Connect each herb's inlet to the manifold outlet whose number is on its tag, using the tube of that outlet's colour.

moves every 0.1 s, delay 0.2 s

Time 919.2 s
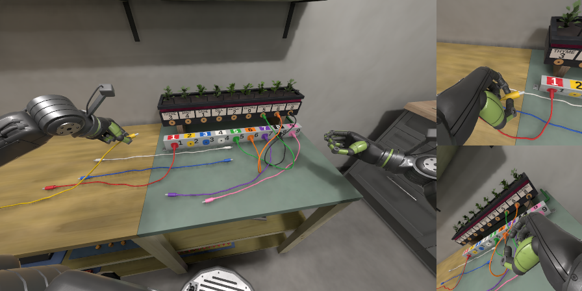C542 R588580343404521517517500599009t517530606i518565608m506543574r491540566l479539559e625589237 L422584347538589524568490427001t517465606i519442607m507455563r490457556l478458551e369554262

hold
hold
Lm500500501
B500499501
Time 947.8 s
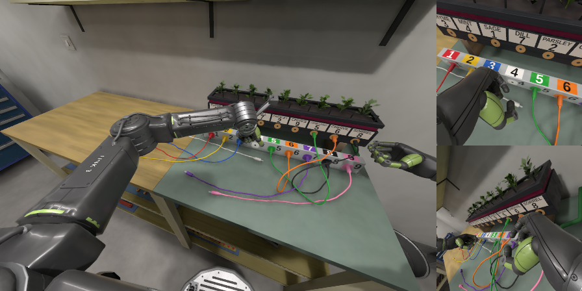C542 R620584332403520515516500599009t517530606i518565608m506543574r491540566l479539559e625586236 L540602362554584492520477405008t517470606i518436607m506457574r490460566l478461560e444561324

L500514499506516502500
L499514500506517502500
L499517500506516502500
L499516500506515502500
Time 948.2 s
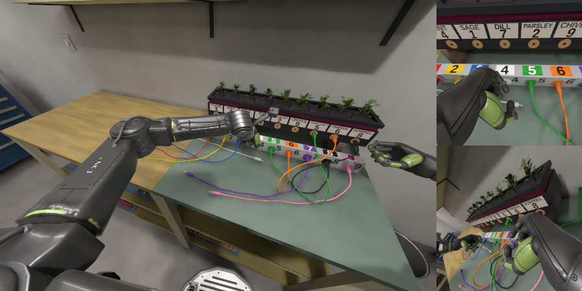C542 R620584332403520515516500599009t517530606i518565608m506543574r491540566l479539559e626585236 L541609362548587487497487401008t517470606i518436607m506457574r490460566l478461560e442563324

L499518500504512501500
L499519499
L499516499
hold
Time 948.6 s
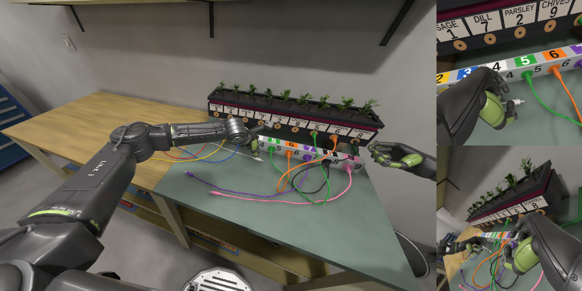C542 R620584332403520515516500599009t517530606i518565608m506543574r491540566l479539559e626585236 L541617363543589483477493403008t517470606i518436607m506457574r490460566l478461560e441568323

L499500499
hold
hold
hold
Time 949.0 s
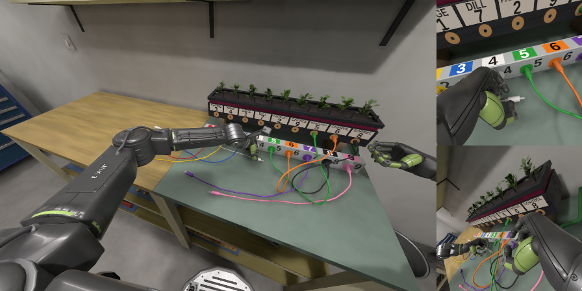C542 R620584332403520515516500599009t517530606i518565608m506543574r491540566l479539559e626585236 L541620362543589483477493403008t517470606i518436607m506457574r490460566l478461560e441569323

hold
R497498499
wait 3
L500505502500505500500
L502512504500510500500
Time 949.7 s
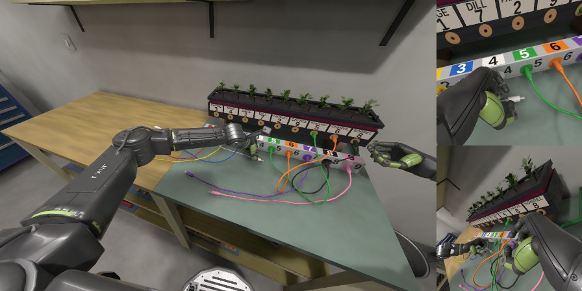C542 R620584332403520515515500599009t517530606i518565608m506543574r491540566l479539559e626585236 L541620362543589483477493403008t517470606i518436607m506457574r490460566l478461560e441569323

L502516502500509500500
L501515501501505500500
L500513501
L499510501500501500500i499498501
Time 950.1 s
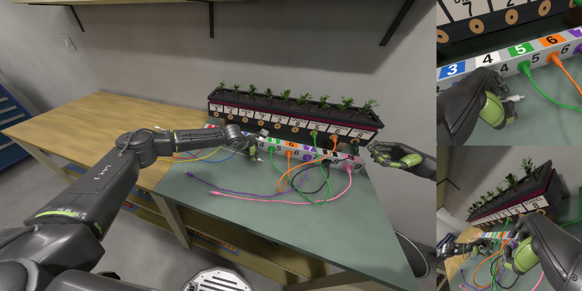C542 R620584332403520515516500599009t517530606i518565608m506543574r491540566l479539559e626585236 L542626363541589479466493406007t517470606i518437607m506457574r490460566l478461560e443572322

L499505501
Li499496501
Li499496502
Li499495502
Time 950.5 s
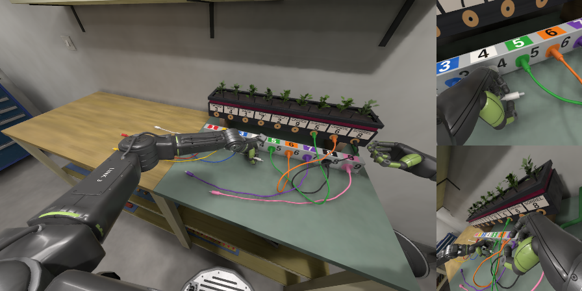C542 R620584333403520515516500599009t517530606i518565608m506543574r491540566l479539559e626585237 L543629364541589480465495406007t517470606i518439607m506457574r490460566l478461560e443573323

Lt500498500i499499502
L498503500498500501500t500495500i500503501
L499502500
Lt500496500i500504501
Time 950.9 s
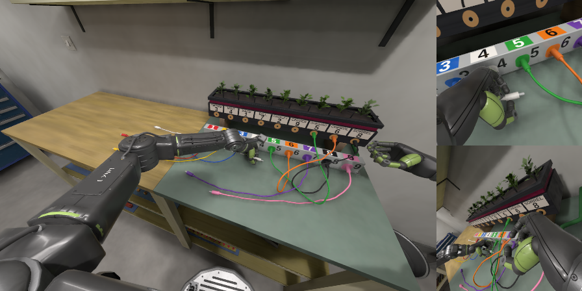C542 R620584333403520515516500599009t517530606i518565608m506543574r491540566l479539559e626585237 L543629364541589480465495406005t517468606i518440607m506457574r490460566l478461560e443573323

Lt500499499i500501500
L498501498t501496497i501503498m500500497r500500498l501500498
L498500498t501492495i501506496r500500497
Lm500500497l501500497
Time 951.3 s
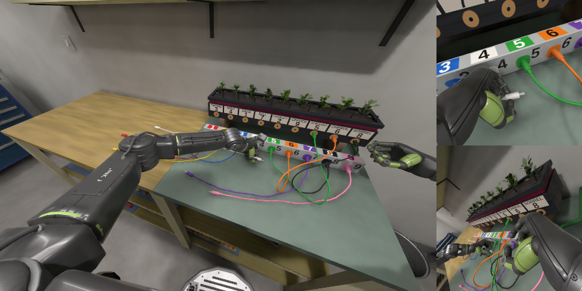C542 R620584333403520515516500599009t517530606i518565608m506543574r491540566l479539559e626585236 L542629364541589479465494406003t517467606i519441607m506457574r490460566l479461559e443573322

Lt501491496i501507497m500500497r500500497
Lt501492497m500500497r500500497l501500497
Lt501494498i501506499m500500497r500500497
L499499499t500497499i500503500m500500497r500500497l500500498
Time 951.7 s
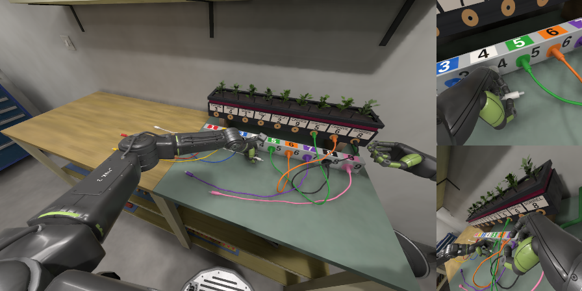C542 R620584332403520515515500599009t517530606i518565608m506543574r491540566l479539559e626585236 L542629364540589478465493407001t518465606i519442606m507457569r490460562l479461556e443573322

L499494499499498500500t500496498i501504499m500500497r500500497l500500498
L499488499498495499500t500494497i501506497m500500497l500500498e501492502
L499484499497490498500t500496498i501504498m500500497r500499498l500499498
L499486498496486498500
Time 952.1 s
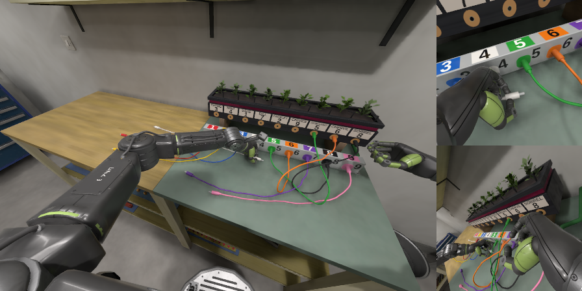C542 R620584332403520515516500599009t517530606i518565608m506543574r491540566l479539559e626585236 L542625364542588479470491405002t517466606i519442607m507457565r491460558l479461553e443571322

L499488499495484498500m500499498r499499499
L499488499494484498500r499499499l500499499
L499488499494484498500
L499489498495483498500
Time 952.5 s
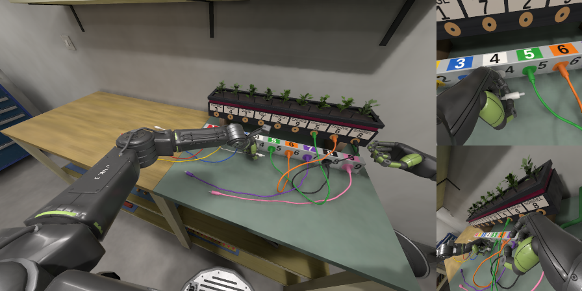C542 R620584332403520515516500599009t517530606i518565608m506543574r491540566l479539559e626585236 L542621364548586482491485402002t517466606i519442607m507456563r490459557l479460552e443570323

L498489498495483498500m500499500r500499499l500499499
L498489498494484497500e506495501
L499489498494484497500
L499489498494484498500
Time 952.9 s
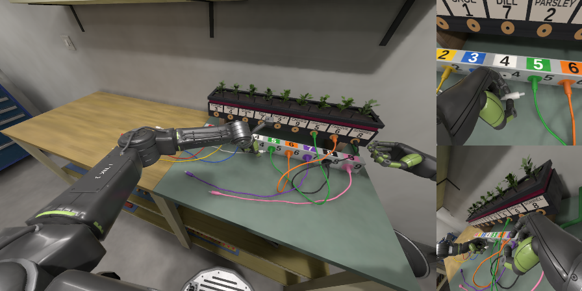C542 R620584332403520515516500599009t517530606i518565608m506543574r491540566l479539559e626585236 L542616364555582488515476404003t517466606i519442607m507455563r490458556l478458551e445568323

L499489498494484498500
L498489497495483498500
L497489496495483498500
L497489495494484498500
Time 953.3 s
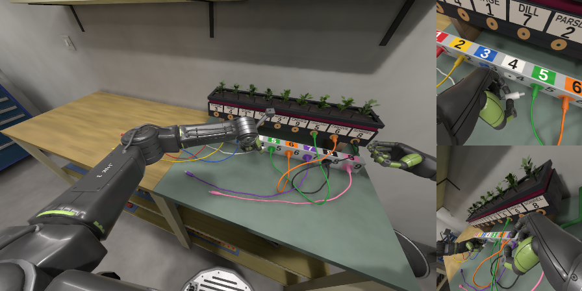C542 R620584332403520515516500599009t517530606i518565608m506543574r491540566l479539559e626585236 L542612363560580496537468413003t517466606i519442607m507455563r490458556l478458551e448567323

L496493494494484498500e508496500
L495498493494484498500e507497500
L495503494494484498500
L496506498494484498500
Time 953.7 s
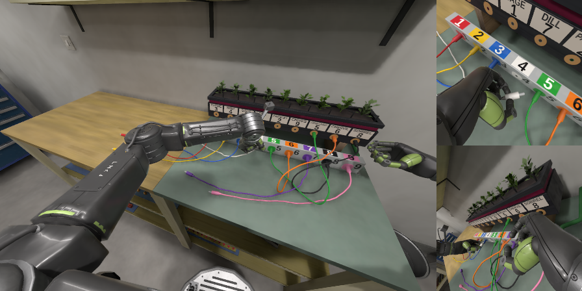C542 R620584332403520515516500599009t517530606i518565608m506543574r491540566l479539559e626585236 L541609361562578504556459428003t517466606i519442607m507455563r490458556l478458551e451566323

L496508501494484498500
L497509502495483498500
L498508502495483498500
L498508503494484498500
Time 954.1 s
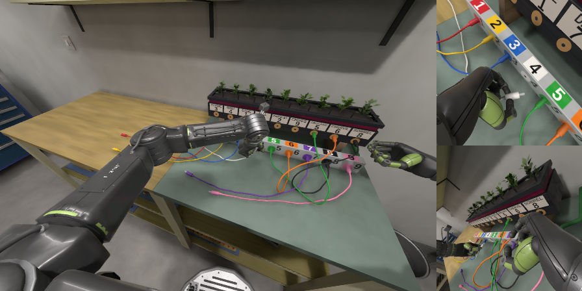C542 R620584332403520515516500599009t517530606i518565608m506543574r491540566l479539559e626585236 L540613362562577514571452448003t517466606i519442607m507455563r490458556l478458551e455569322

L497508504494484498500t501495498i501505498r500499500
L497507504495484498500
L498509504496487498500
L498511506497491499500
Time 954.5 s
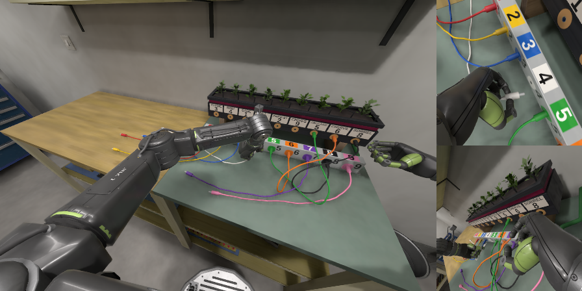C542 R620584332403520515516500599009t517530606i518565608m506543574r491540566l479539559e626585236 L539617364560577522579446471003t517466606i519442607m507455563r490457556l478458551e459571321

L498508505499495499500
hold
hold
L498498499500500500500
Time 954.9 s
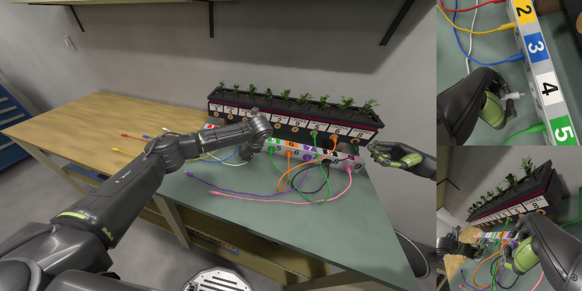C542 R620584332403520515516500599009t517530606i518565608m506543574r491540566l479539559e626585236 L539620366559576526581444480003t517466606i519442607m507455563r490457556l478458551e461573320

hold
L500498502497498501500
L502498506494495502500
L503498507493494502500e524488497
L502498506494495502500e521486497
